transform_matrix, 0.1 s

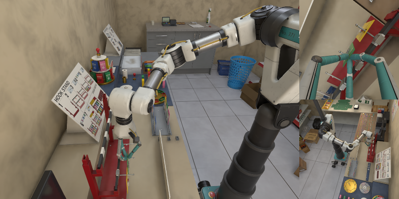R 600 32 144, 2 0 -100, 100 5 2, 2, tips 0 -7 199, 5 6 200, -6 5 200. Base. Camera 531 526 760, -5 -83 -55, -100 6 0
matrix: -0.048 0.999 0.017 0.600 0.999 0.048 0.000 0.032 -0.001 0.017 -1.000 0.144; gripper: 0.002; thumb: 0.000 -0.007 0.199; index: 0.005 0.006 0.200; middle: -0.006 0.005 0.200
base: 0.000 0.000 0.000

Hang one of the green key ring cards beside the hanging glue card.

matrix: -0.048 0.999 0.016 0.599 0.999 0.048 0.000 0.032 -0.001 0.016 -1.000 0.149; gripper: 0.005; thumb: 0.000 -0.009 0.199; index: 0.007 0.007 0.200; middle: -0.008 0.006 0.200
